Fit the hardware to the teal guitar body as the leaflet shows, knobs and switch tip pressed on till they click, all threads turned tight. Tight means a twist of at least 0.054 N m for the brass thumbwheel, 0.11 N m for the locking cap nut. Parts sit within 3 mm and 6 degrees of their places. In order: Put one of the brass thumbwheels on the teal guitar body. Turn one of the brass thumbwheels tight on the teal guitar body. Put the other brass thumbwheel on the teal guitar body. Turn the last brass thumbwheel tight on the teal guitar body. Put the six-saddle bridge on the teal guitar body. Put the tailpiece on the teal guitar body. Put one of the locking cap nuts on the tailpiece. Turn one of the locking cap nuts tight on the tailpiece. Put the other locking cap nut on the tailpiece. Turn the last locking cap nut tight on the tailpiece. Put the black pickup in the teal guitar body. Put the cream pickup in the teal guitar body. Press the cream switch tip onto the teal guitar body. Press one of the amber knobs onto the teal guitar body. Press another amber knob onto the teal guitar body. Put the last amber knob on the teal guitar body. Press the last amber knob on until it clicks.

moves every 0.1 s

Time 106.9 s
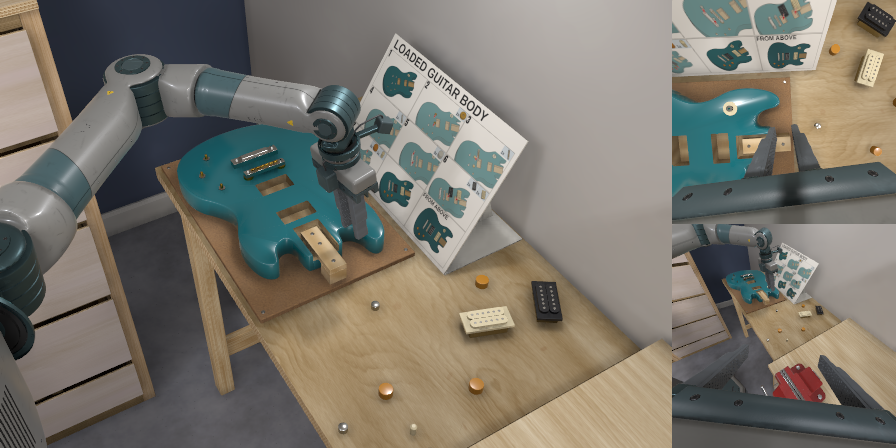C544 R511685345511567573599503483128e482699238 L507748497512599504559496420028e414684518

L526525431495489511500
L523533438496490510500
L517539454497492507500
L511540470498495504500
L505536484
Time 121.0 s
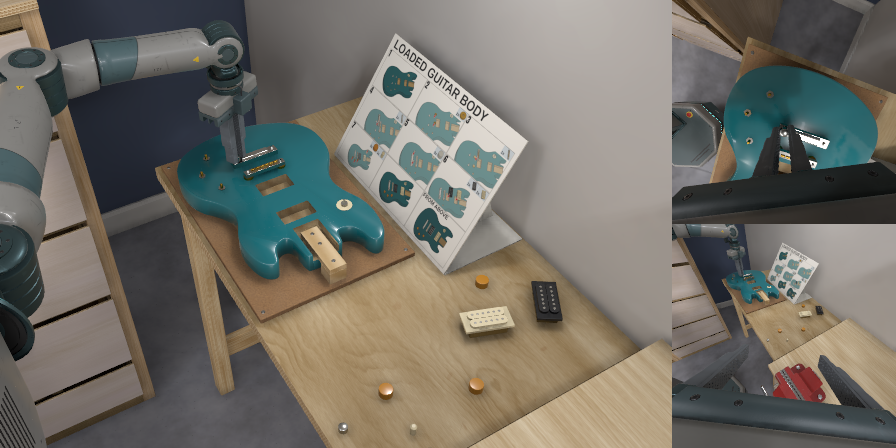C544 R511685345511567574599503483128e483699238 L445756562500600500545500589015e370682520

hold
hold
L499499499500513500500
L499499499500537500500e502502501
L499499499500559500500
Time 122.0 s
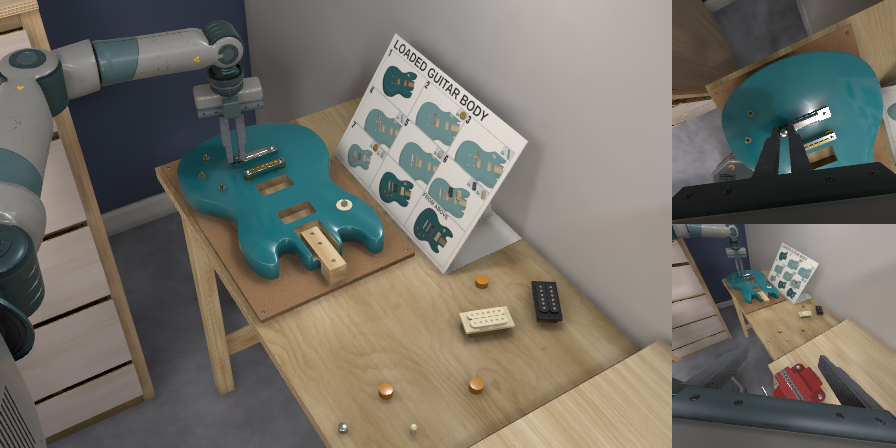C544 R511685345511567574599503483128e483699238 L445756562500600500599500515015e370682520

L499499499501579500500e501501501
L499499499500579500500
L499499499500580500500
L499499499500580500500
L499499499500580500500e502502501
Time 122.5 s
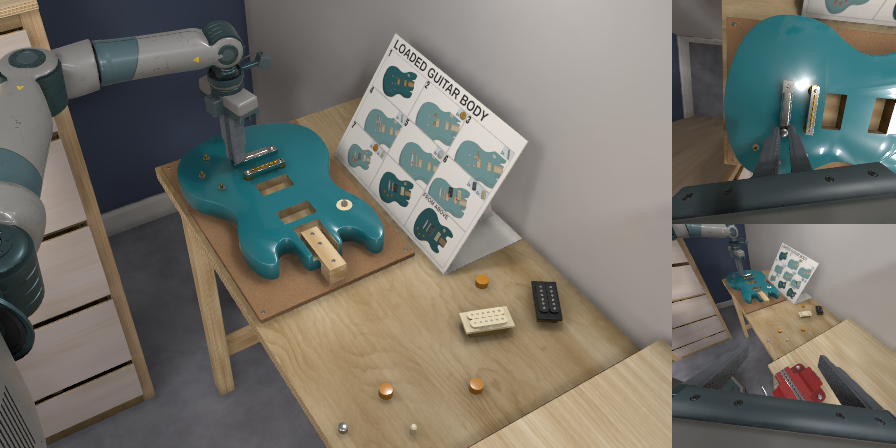C544 R511685345511567574599503483128e483699238 L445756562500600500561500421015e370682520

L499498499500579500500
L499498499500579500500
L499498499500579500500
L499498499500579500500e502501501
L499498499500580500500
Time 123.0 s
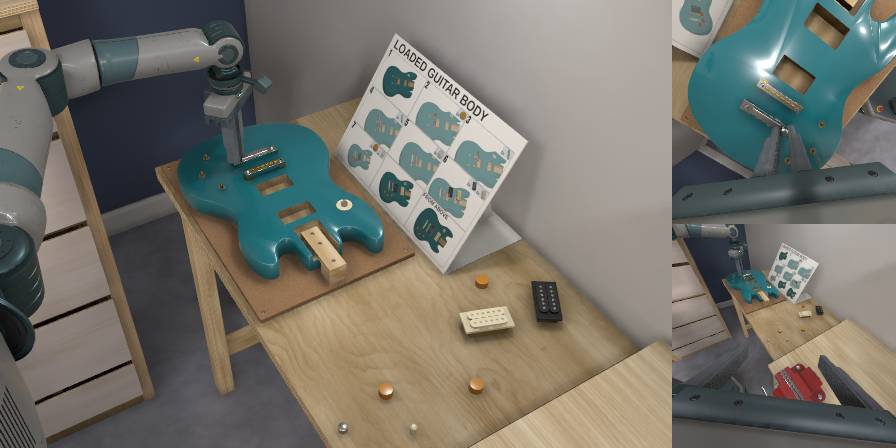C544 R511685345511567573599503483128e483699238 L445756562500600500461500408015e370682520

L499498499500580500500
L499498499500580500500
L499498499500579500500e502502501
L499498499500579500500
L499498499501579500500
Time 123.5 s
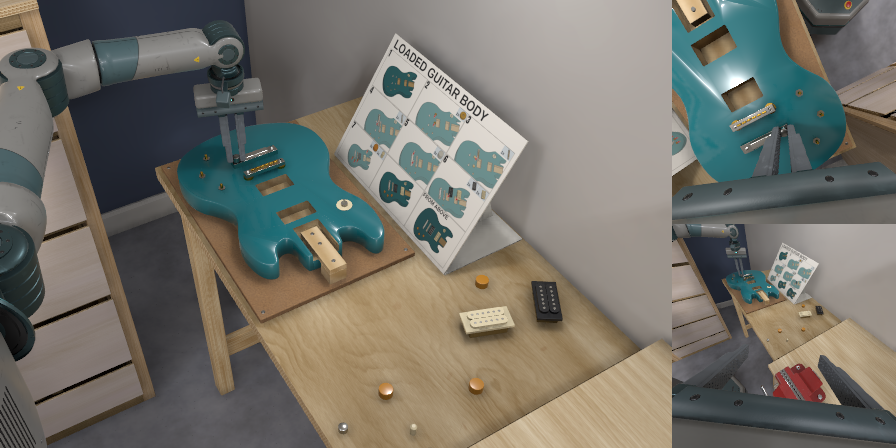C544 R511685345511567573599503483128e483699238 L445756562500600500400500490015e370682520

L499498499501580500500
L499498499501580500500e501501501
L499498499500569500500
L499498499500546500500
L499498499500524500500
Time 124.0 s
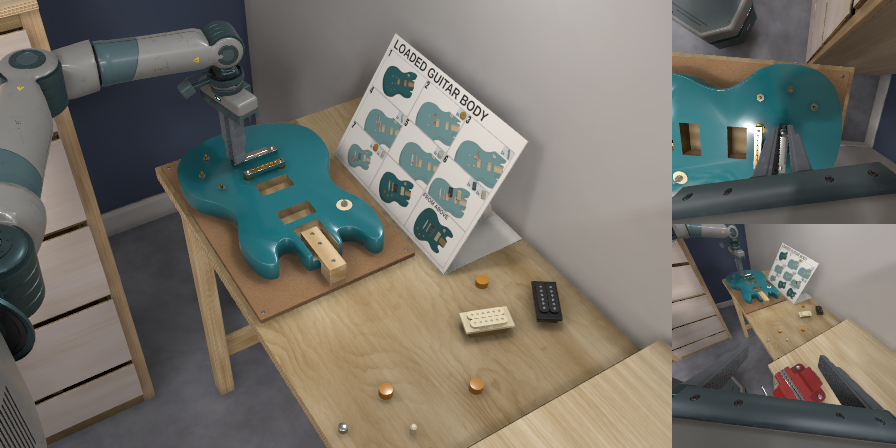C544 R511685345511567574599503483128e483699238 L445756562500600500436500576015e370682520

hold
hold
hold
hold
L499498499500500500510
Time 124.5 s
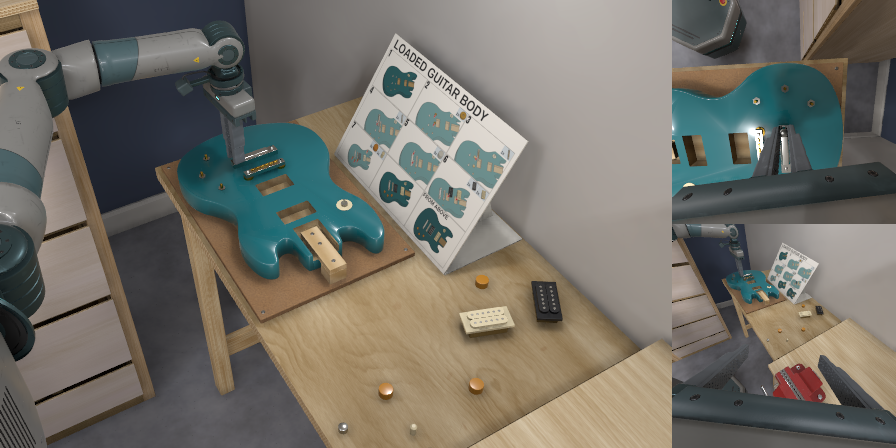C544 R511685345511567574599503483128e483699238 L445756562500600500442500581015e370682520

L499498499500500500507
hold
hold
L499499499500489500500
L499499499500467500500
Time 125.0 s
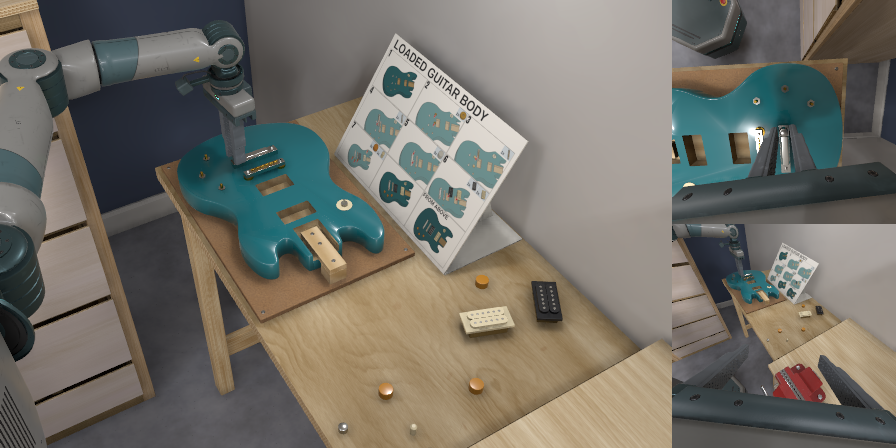C544 R511685345511567574599503483128e483699238 L445756562500600500440500580022e370682520

L499498499500445500500
L499498499500431500500e501501501
L499498499500424500500
L499499499500422500500
L499499499500421500500e502501501
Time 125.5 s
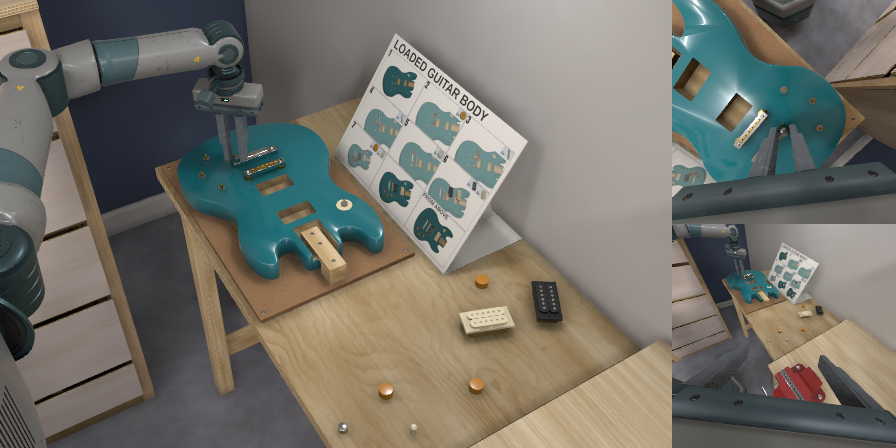C544 R511685345511567574599503483128e483699238 L445756562500600500400500508022e370682520

L499499499500421500500
L500498499500421500500
L499498499500420500500e501501501
L499498498500420499500
L499499498500420499500
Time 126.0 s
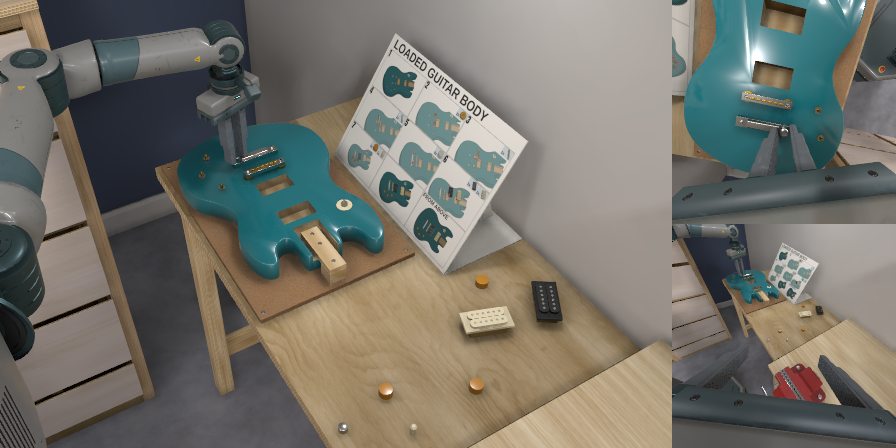C544 R511685345511567574599503483128e483699238 L445756562500600500445500417022e370682520

L499499499500421500500
L499499499500421500500e502501501
L500498499500421500500
L499498499500421500500
L499498499500421500500e501501501
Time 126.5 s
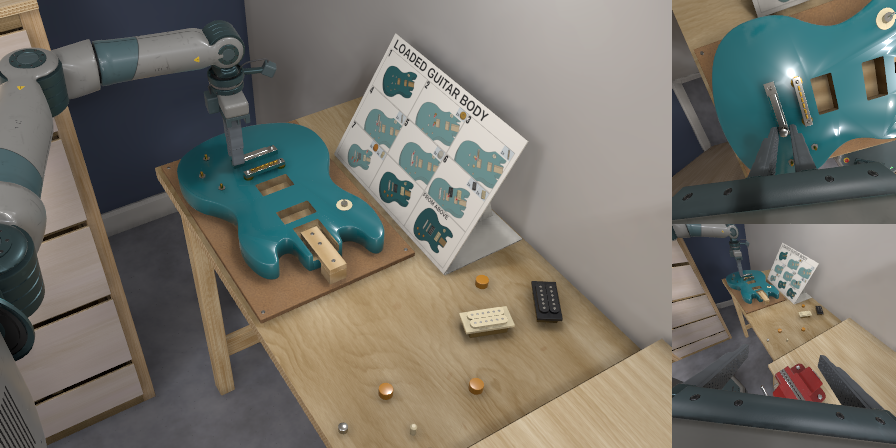C544 R511685345511567573599503483128e483699238 L445756562500600500546500411022e370682520

L499498499500420500500
L499499499500420500500
L499499499500420500500e502501501
L499499499500421500500
L499498499500421500500
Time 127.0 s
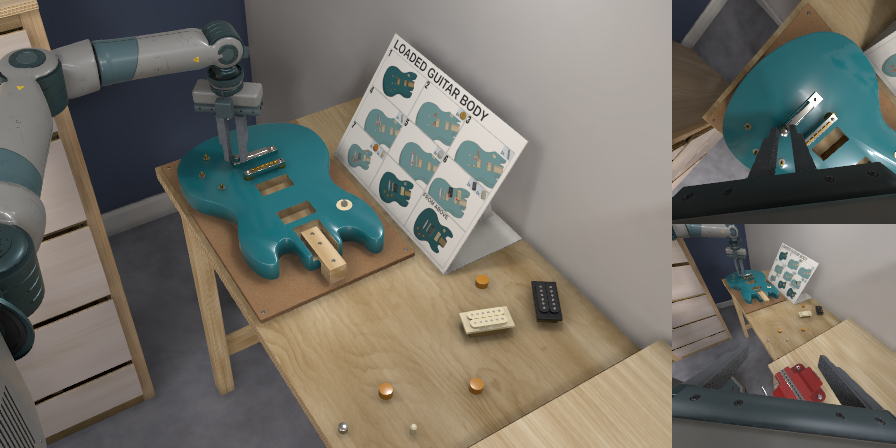C544 R511685345511567574599503483128e483699238 L445756562500600500600500498022e370682520

L499498499500421500500
L499498499500421500500e502501501
L499499499500421500500
L499499499500427500487
L499499499500449500500
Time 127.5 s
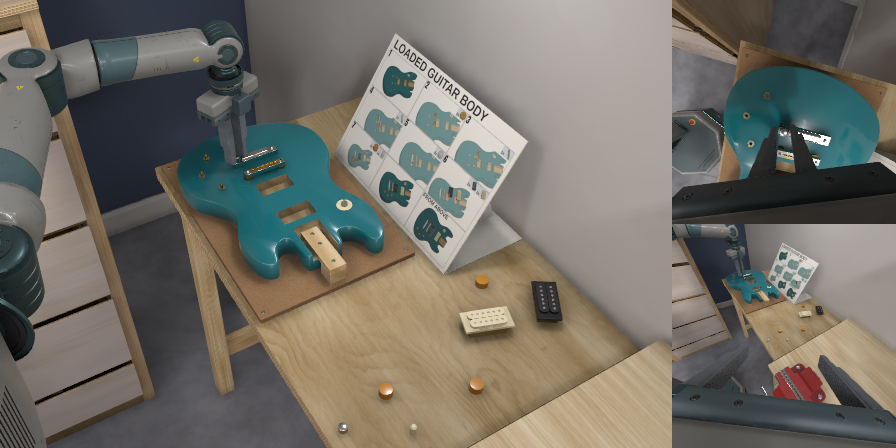C544 R511685345511567574599503483128e483699238 L445756562500600500551500586015e370682520

L499499499500471500500
hold
L499499499500503500500
L499499499500527500500
L499499499500551500500e502503501
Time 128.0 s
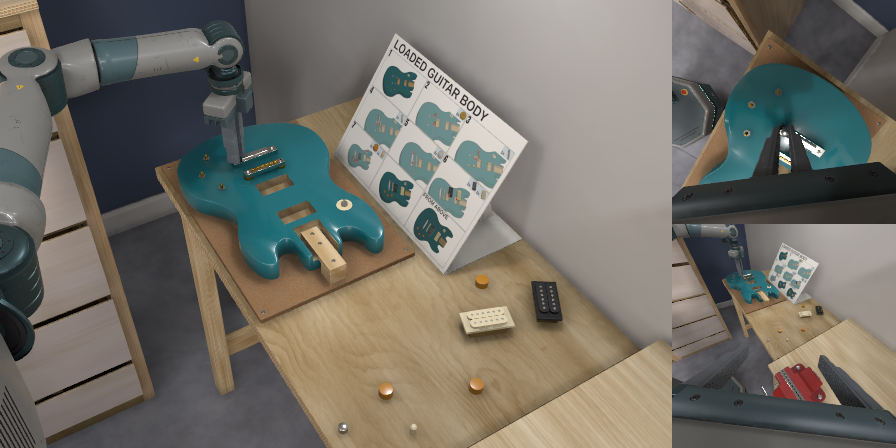C544 R511685345511567574599503483128e483699238 L445756562500600500536500593015e370682520

L499499499500568500500
L499499499500575500500
L499499499500578500500
L499499499500579500500e502501501
L499499499501579500500
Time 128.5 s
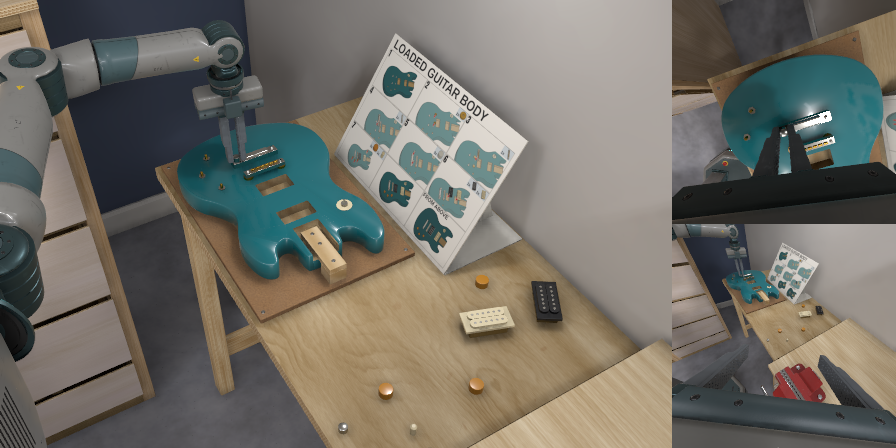C544 R511685345511567574599503483128e483699238 L445756562500600500597500524015e370682520

L499498499501579500500
Re500501501 L499498499501580500500e502502500
L499498499500580500500
L499498499500580500500
L499498499500579500500
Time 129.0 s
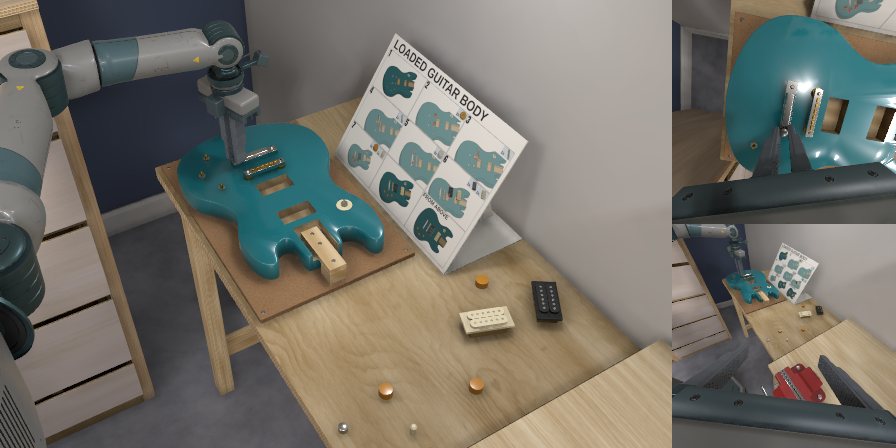C544 R511685345511567573599503483128e482699238 L445756562500600500568500426015e370682520

L499498499500579500500e502501501
L499498499500579500500
L499498499500579500500
L499498499500580500500
L499498499500580500500e502501501
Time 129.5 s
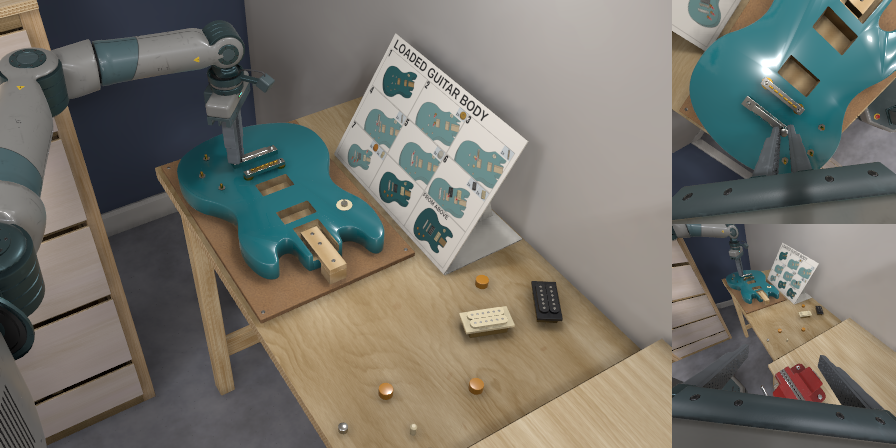C544 R511685345511567573599503483128e483699238 L445756562500600500469500405015e370682520

L499498499500580500500
L499498499500579500500
L499498499500579500500e502501501
L499498499500579500500
L499498499500580500500
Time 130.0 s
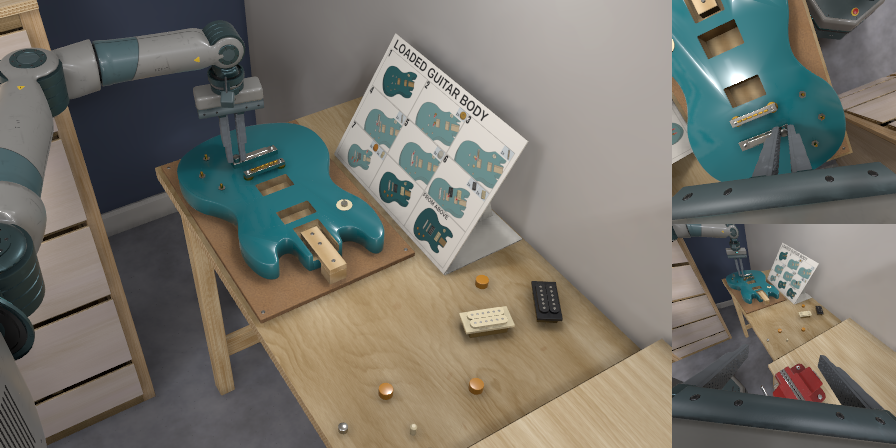C544 R511685345511567573599503483128e483699238 L445756562500600500402500482015e370682520

L499498499500580500500e502501501
L499498499500580500500
L499498499500575500500
L499498499500555500500
L499498499500533499500
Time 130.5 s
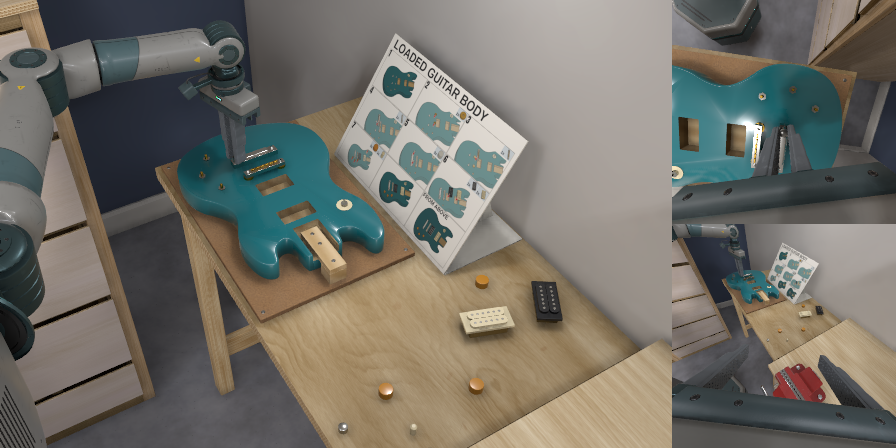C544 R511685345511567573599503483128e483699238 L445756562500600500432500574015e370682520

hold
hold
hold
L499498499500500500500
L499498499500500500510
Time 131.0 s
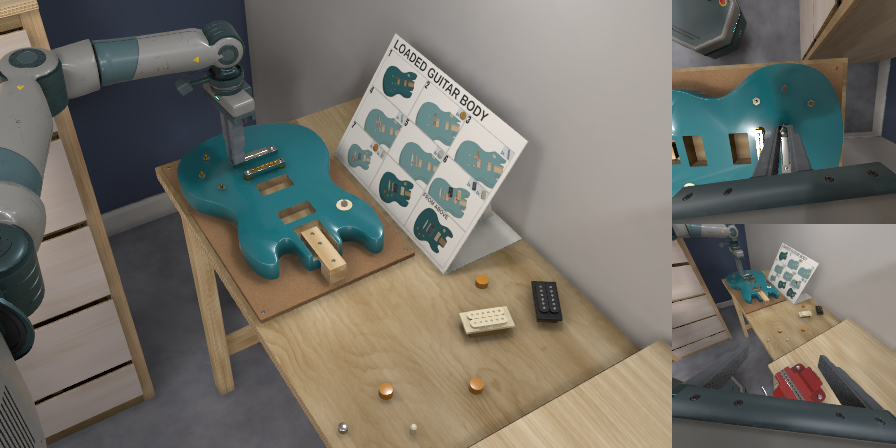C544 R511685345511567573599503483128e483699238 L445756562500600500442500582015e370682520

L499498499500500500507
hold
hold
L499498499500496500500
L499498499500477500500e501503501
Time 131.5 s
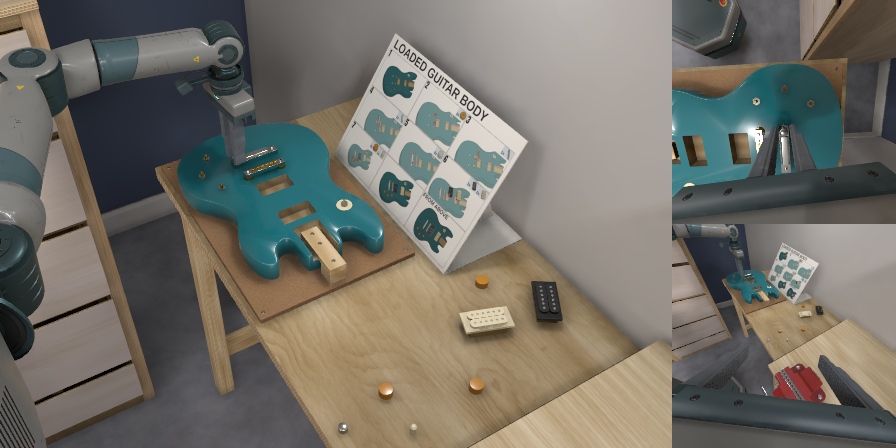C544 R511685345511567574599503483128e483699238 L445756562500600500442500581022e370682520

L499498499500455500500
L499499499500437500500
L499499499500428500500
L499499499500425500500e502501501
L500498499500424500500
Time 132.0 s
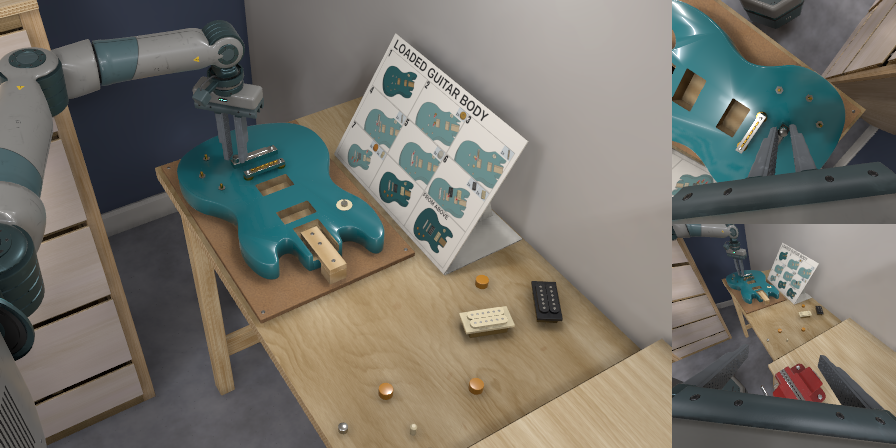C544 R511685345511567574599503483128e483699238 L445756562500600500402500519022e370682520

L500498499500424500500
L499498499500424500500
L499499499500424500500e501501501
L499499498500423500500
L499499499500423500500
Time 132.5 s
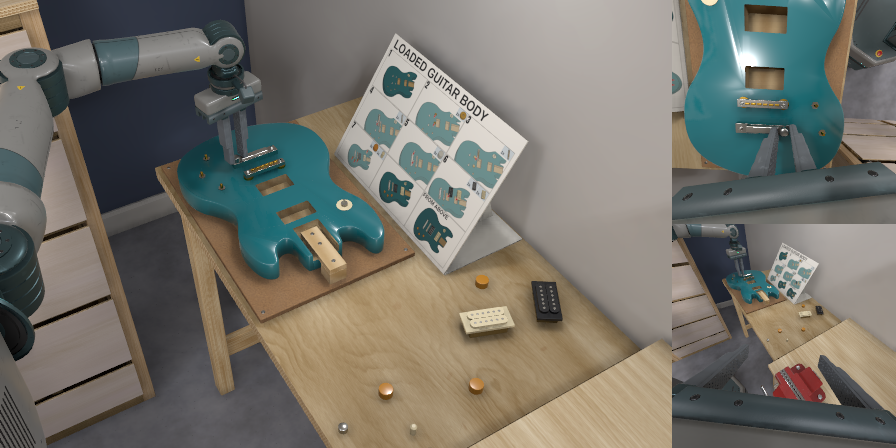C544 R511685345511567574599503483128e483699238 L445756562500600500433500426022e370682520

L499499499500423500500
L499498499500424500500e501501501
L499498499500424500500
L499498499500424500500
L499499499500424500500e500501501
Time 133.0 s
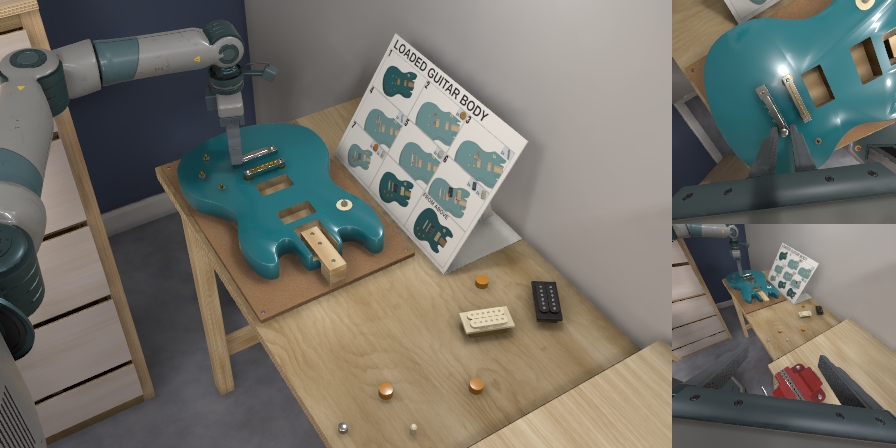C544 R511685345511567574599503483128e483699238 L445756562500600499529500404022e371682520

L499499499501424500500
L499499499501423500500
L499498499500423500500e501501501
L499498499500423500500
L499498499500424500500
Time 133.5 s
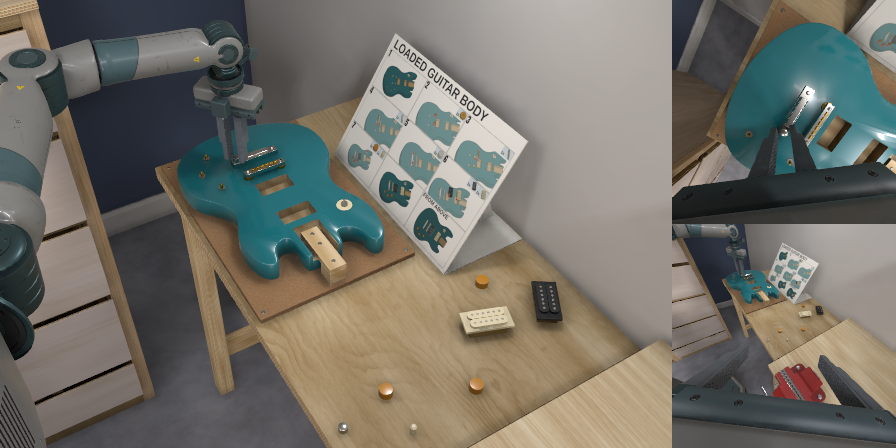C544 R511685345511567574599503483128e483699238 L445756562500600500597500475022e370682520

L499499499500428500487
L499499499500446500500
hold
hold
L499499499500499500500
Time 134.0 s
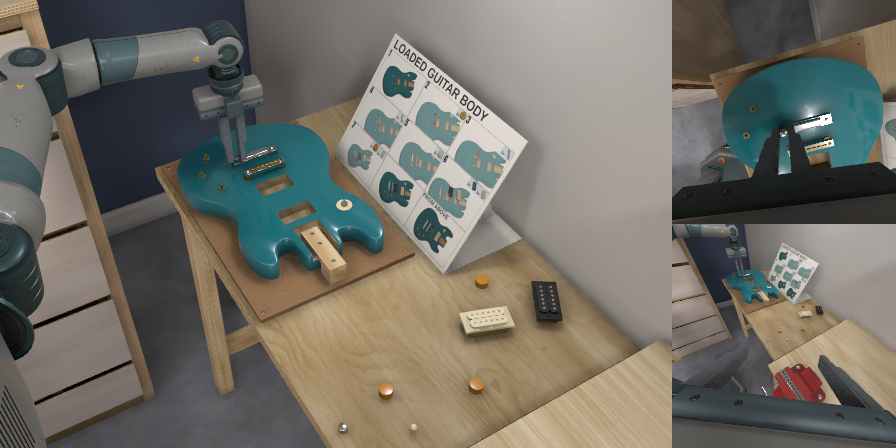C544 R511685345511567574599503483128e483699238 L445756562500600500591500540015e370682520

L499499499500521500500e502503501
L499499499500545500500
L499499499500563500500
L499499499500572500500e502501501
L499499499501575500500
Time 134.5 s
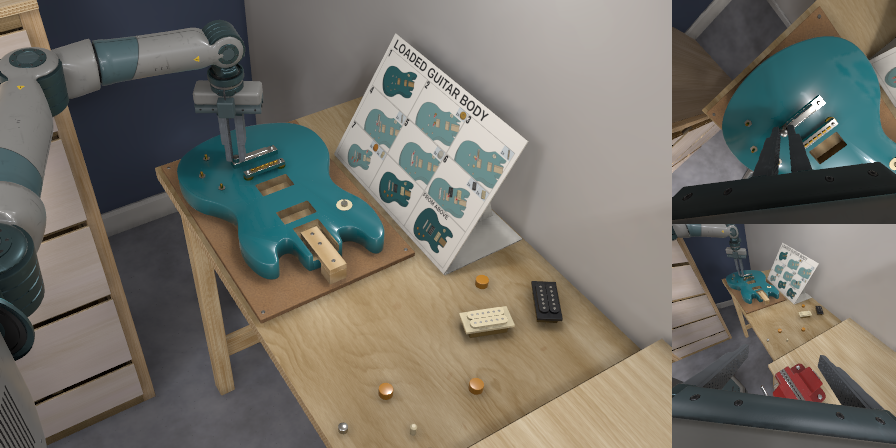C544 R511685345511567574599503483128e483699238 L445756562500600500599500487015e370682520

L499499499500576500500
L499499499500576500500e502501501
L499498499500576500500
L499498499500576500500
L499498499500576500500e500502501
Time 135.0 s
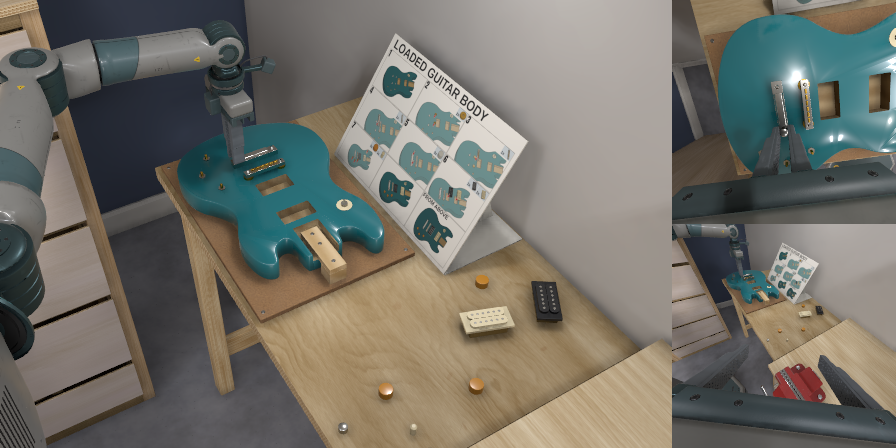C544 R511685345511567574599503483128e483699238 L445756562500600500541500409015e370682520

L499498499500577500500
L499498499500577500500
L499498499500577500500
L499498499500576500500e502501501
L499498499500576500500
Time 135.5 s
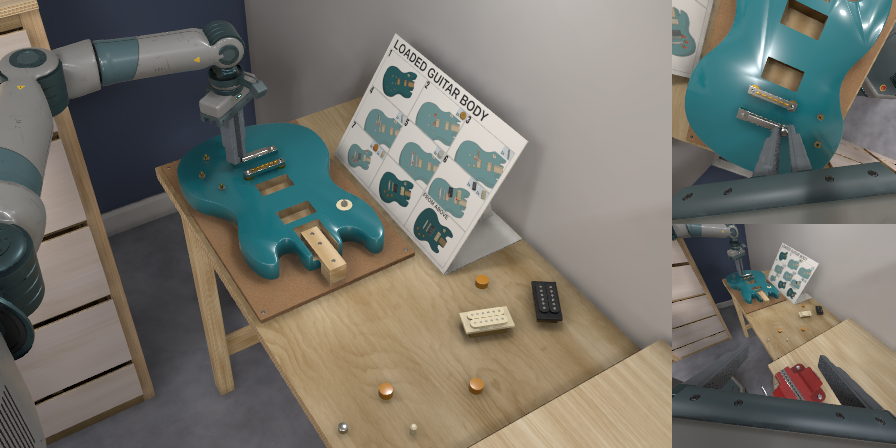C544 R511685345511567574599503483128e483699238 L445756562500600500443500418015e370682520

L499498499500576500500
L499498499500577500500
L499498499500577500500e501502501
L499498499500577500500
L499498499500576500500
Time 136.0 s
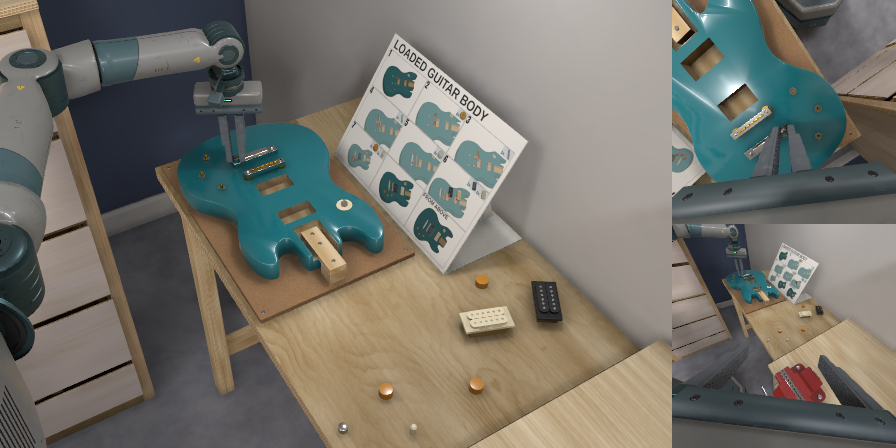C544 R511685345511567573599503483128e483699238 L445756562500600500400500507015e370682520

L499498499500576500500
L499498499500573500500
L499498499500554500500e501502501
L499498499500532500500
hold
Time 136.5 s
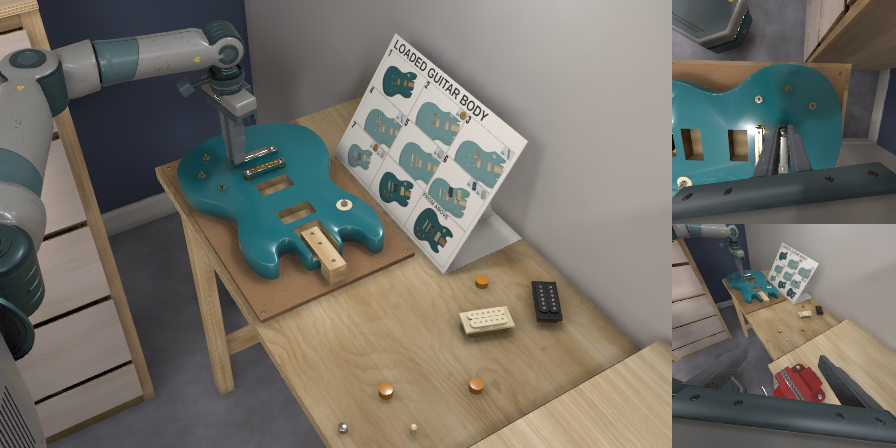C544 R511685345511567574599503483128e483699238 L445756562500600500438500579015e370682520

hold
hold
hold
L499498499501501499510
L499498499501501499508
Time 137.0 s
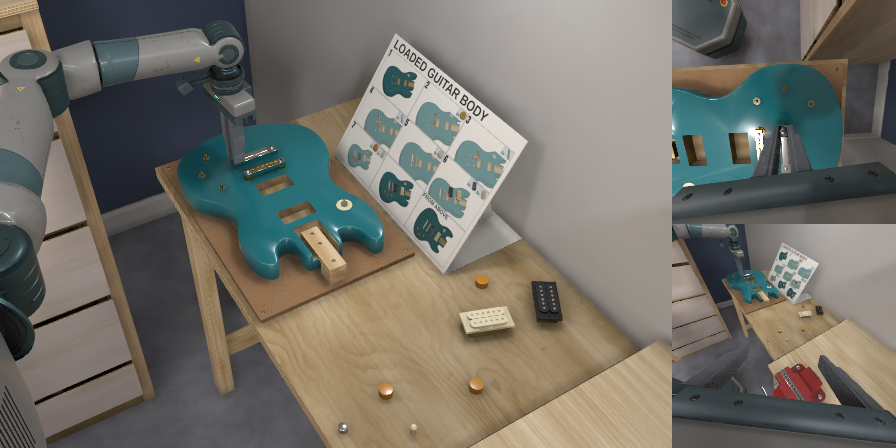C544 R511685345511567574599503483128e483699238 L445756562500600500442500581024e370683520

hold
L499499499500500500500
hold
hold
hold
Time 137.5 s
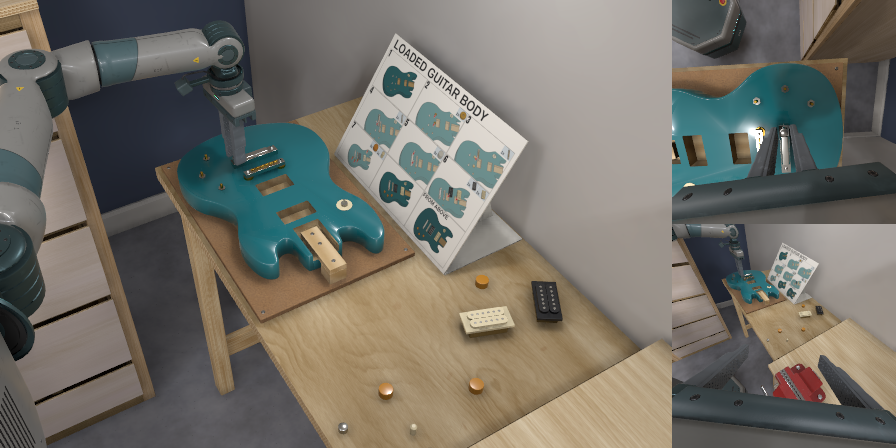C544 R511685345511567573599503483128e483699238 L445756562500600500442500581023e370683520

hold
L499490499
L500483496
L506478481500498500500
L513479462500495500500
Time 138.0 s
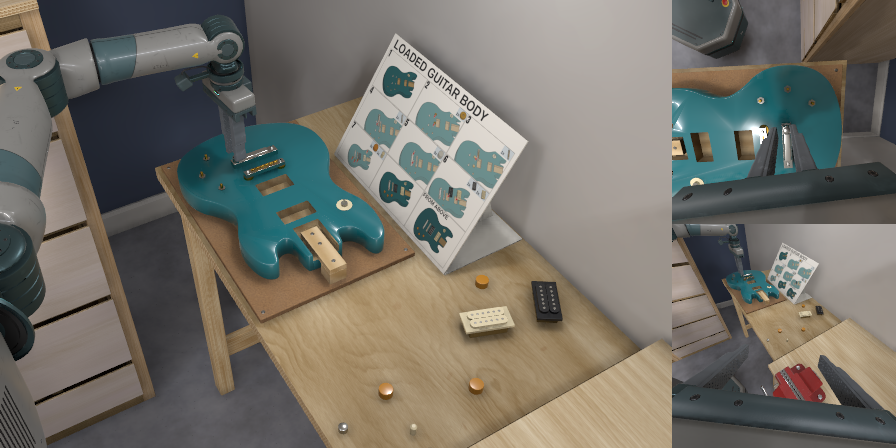C544 R511685345511567573599503483128e483699238 L446752559500600500441500581023e370682520

L520483442500493500500
L524488429500491500500
Re500500501 L527493422500490500500e509502501
L528496418499490500500e516504502
L529498417499490500500
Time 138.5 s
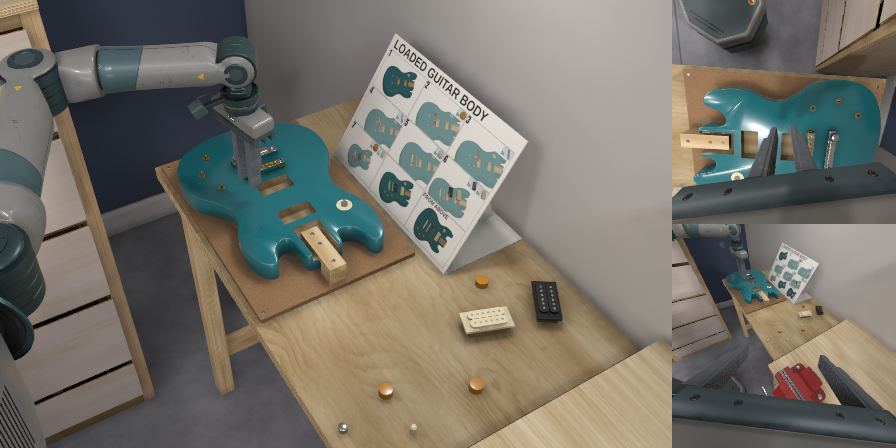C544 R511685345511567574599503483128e483699238 L456748532500600501432499573023e371682520

L529499416499490500500
L529499416499490500500
L528499416499489500500
L528499416498489500500
L528499416498489500500
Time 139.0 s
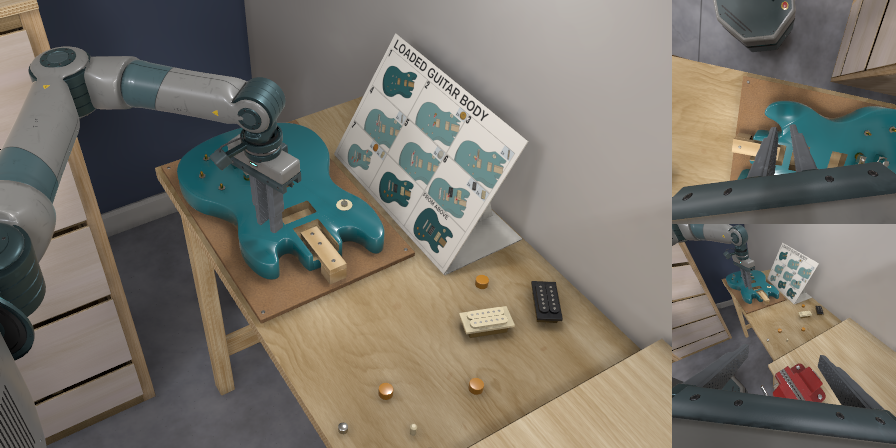C544 R511685345511567573599503483128e483699238 L468748501500600501422499563023e384682522

L529499416499490500500
L529499416499490500505
Re500501500 L528499416499490500500e571501491
L528499417499490499500
L528498417499490499500
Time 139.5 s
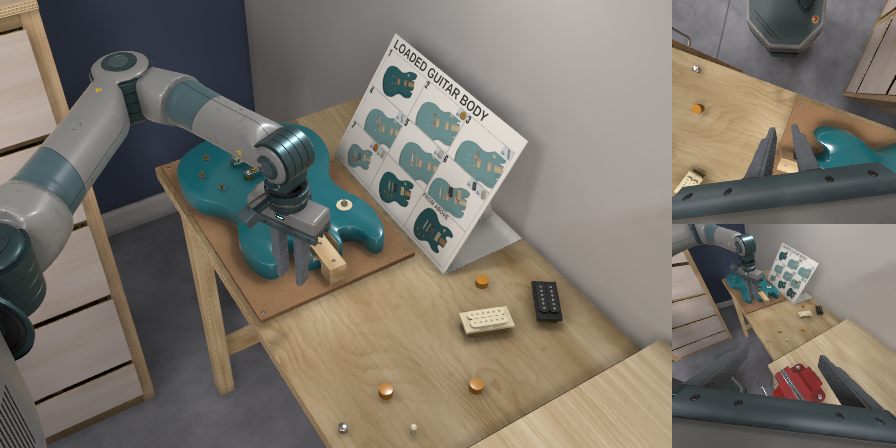C544 R511685345511567573599503483128e483699238 L480748469500600501414500551028e409683520

L528499417499489499500
L528500417499489500500
L528501417499489500500e582501463
L529503417499490500500e580501458
L528507418499490500500e578502451
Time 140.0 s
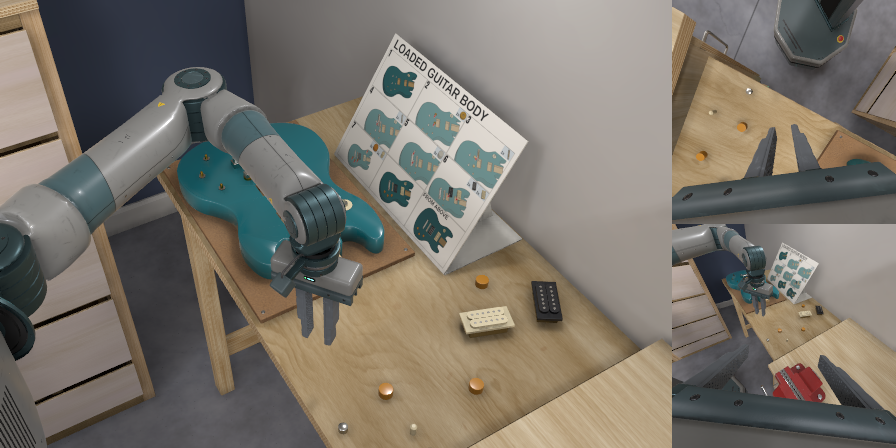C544 R511685345511567573599503483128e483699238 L492749437500600500408500538028e440684508

L526517422500491500500
L524526429500491499500
L518536446500493499500
L512541464
L505538481499498499500
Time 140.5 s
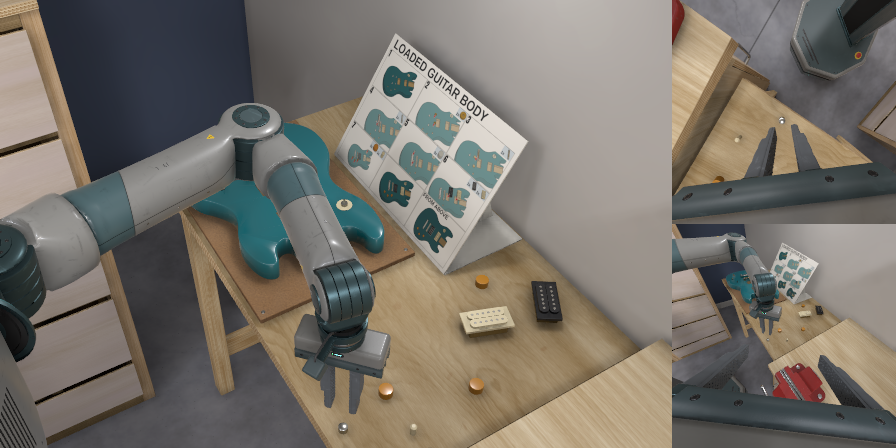C544 R512685344511567574599503483128e483699239 L500761414499600501404499529028e463689491

L502531492
L500522497
L499514500
L499508500
hold
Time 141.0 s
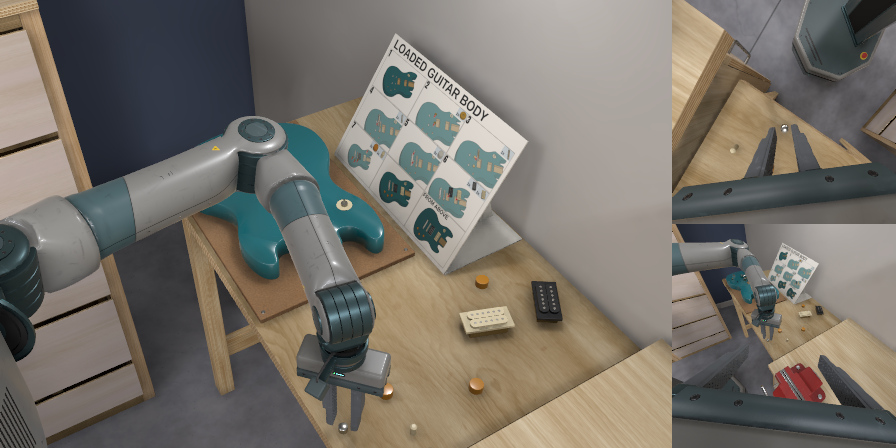C544 R511685344511567574599503483128e483699238 L500769413500600500404500529028e464695489

hold
hold
hold
hold
hold
L499500501
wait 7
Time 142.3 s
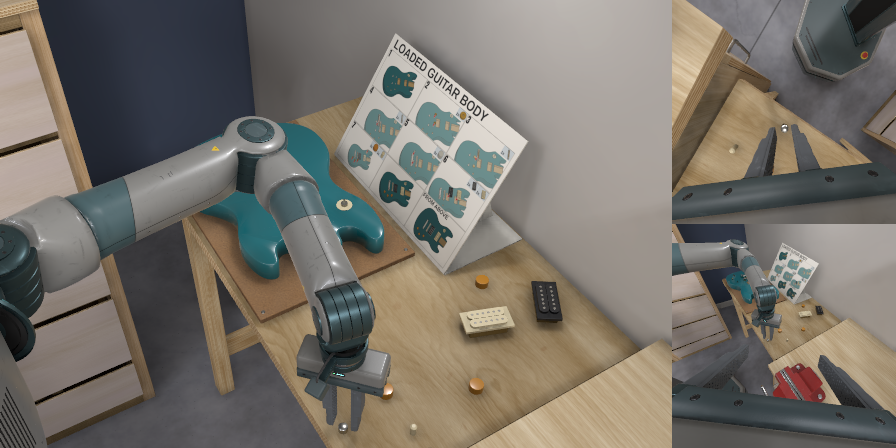C544 R511685344511567574599503483128e483699238 L500769414500600500404500529028e463695490

L498507500
L497514500
L497516501
L498511501
hold
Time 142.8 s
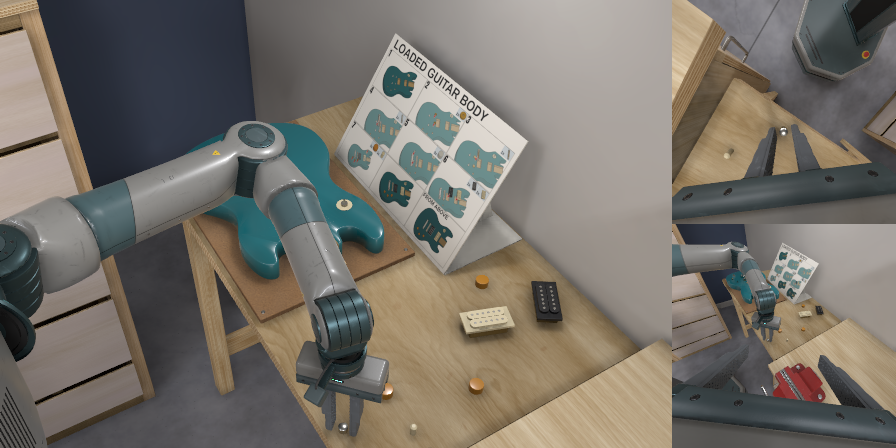C544 R511685344511567574599503483128e483699238 L500774414500600500404500529028e463697490

hold
L499500499
L499500499500500500481
hold
hold
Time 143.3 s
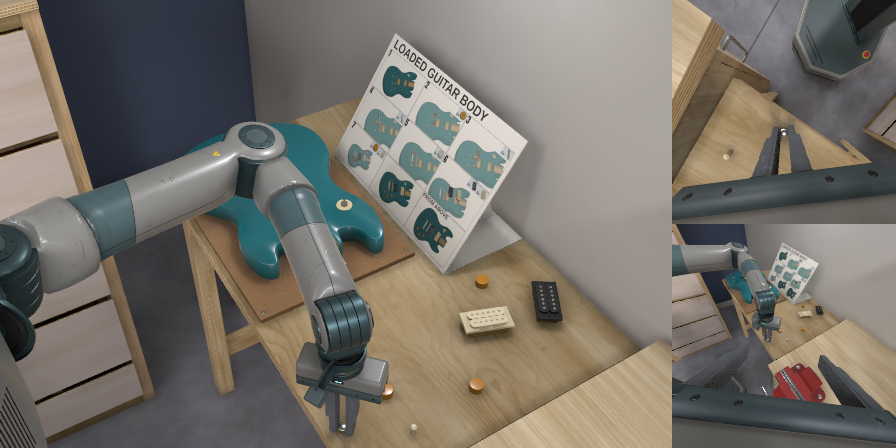C544 R511685344511567574599503483128e483699238 L500774414500600500404500529015e463698490

L499499500
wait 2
L499488500
L499476501500499500500
L498458505500496500500e498476506
L497445512500490500500e493470511
L492439529500478500500e480466522
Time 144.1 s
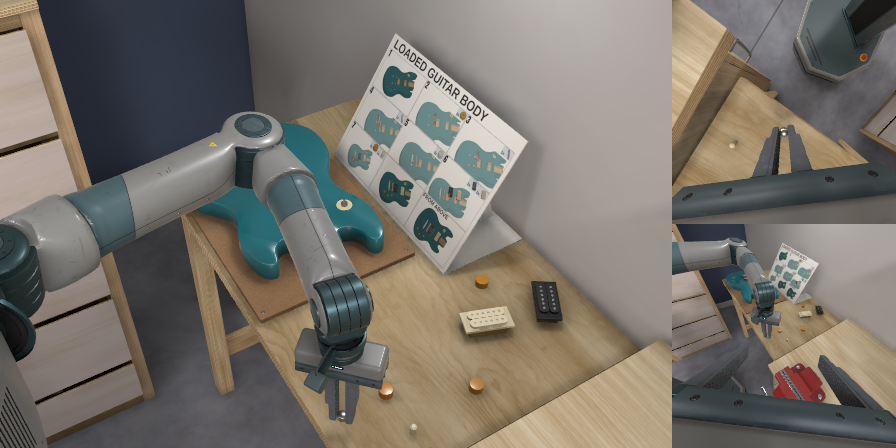C544 R511685344511567574599503483128e483699238 L500764415500600500403500525015e462692491

L488441547500464500500
L483453565500451500500
L481466577500442501500
L479480584500437501500
L478489587500434501500
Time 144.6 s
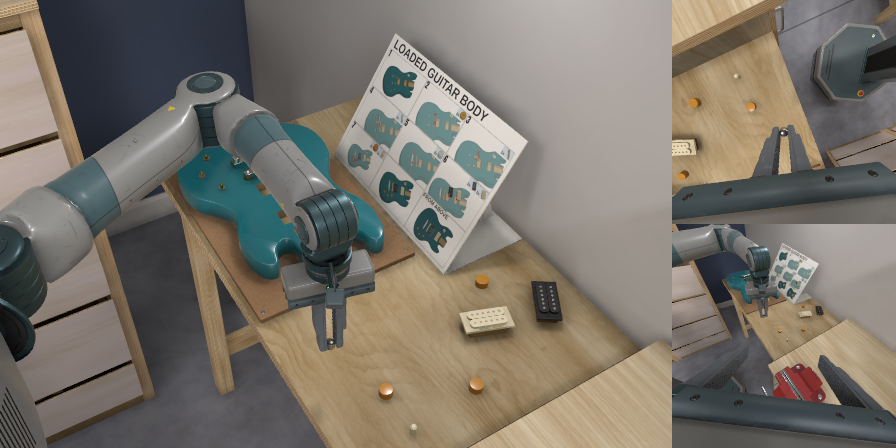C544 R511685345511567574599503483128e483699238 L494747439500600500407500464015e443684507

L478494588500433500500e426497536
L478497589501432500500e428498529
L478498589501432500500e431498523
L478499589501433500500e435499519
L479499589501433500500
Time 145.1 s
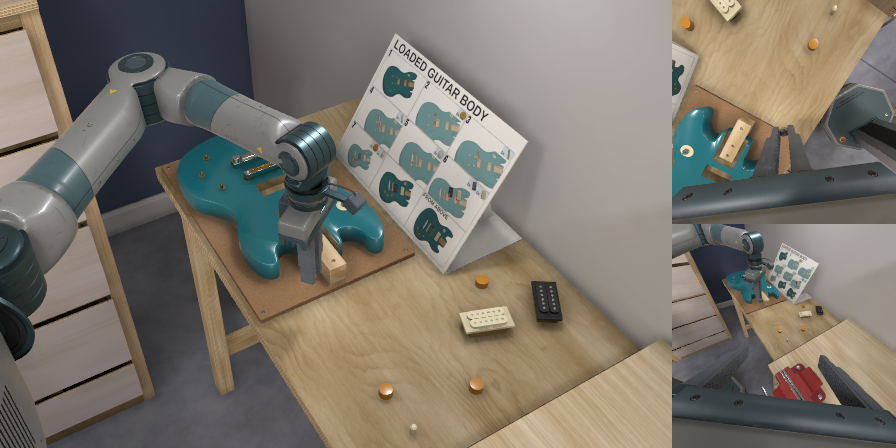C544 R511685345511567574599503483128e483699238 L486746473500600499472499404015e414683519

L478499589501433500500
L478499588501432500500
L478499588501432500500
L478499588501432500500
L478498589501433500500
